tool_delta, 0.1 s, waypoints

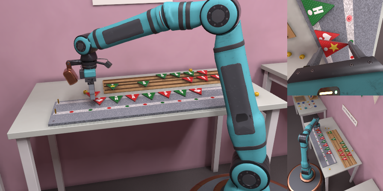R -243 433 1105, 1 100 0, 18 0 -98, 82. Camera 499, -1 38 93, 100 3 0

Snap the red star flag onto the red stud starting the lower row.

R444552500500500501490
